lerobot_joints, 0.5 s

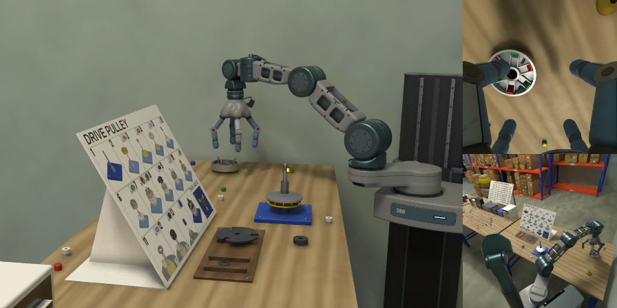R joints 51 44 45 47 10 89 -143, 110 -621 112, 0 1 -100, 78 62 0, 117, tips 0 -68 157, 68 0 158, 0 68 158, -68 0 158. Torso joints 536. Base. Camera 1741 346 473, -84 -50 -21, -52 86 1
{"j1.pos": 50.8, "j2.pos": 43.9, "j3.pos": 45.1, "j4.pos": 46.9, "j5.pos": 10.2, "j6.pos": 88.6, "j7.pos": -143.3, "grip.pos": 73, "thumb_x.pos": 0.0, "thumb_y.pos": -68.1, "thumb_z.pos": 157.2, "index_x.pos": 68.1, "index_y.pos": 0.0, "index_z.pos": 157.6, "middle_x.pos": 0.0, "middle_y.pos": 68.0, "middle_z.pos": 157.8, "ring_x.pos": -68.2, "ring_y.pos": 0.0, "ring_z.pos": 157.7, "t1.pos": 536.4, "forward.pos": 0.0, "left.pos": 0.0, "turn_left.pos": 0.0}

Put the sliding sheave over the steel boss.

{"j1.pos": 64.4, "j2.pos": 30.5, "j3.pos": 53.1, "j4.pos": 38.0, "j5.pos": 7.3, "j6.pos": 88.8, "j7.pos": -139.6, "grip.pos": 73, "thumb_x.pos": 0.0, "thumb_y.pos": -68.2, "thumb_z.pos": 157.2, "index_x.pos": 68.4, "index_y.pos": 0.0, "index_z.pos": 157.6, "middle_x.pos": 0.0, "middle_y.pos": 68.4, "middle_z.pos": 157.7, "ring_x.pos": -67.9, "ring_y.pos": 0.0, "ring_z.pos": 157.7, "t1.pos": 536.4, "forward.pos": -0.3, "left.pos": 0.0, "turn_left.pos": 0.0}
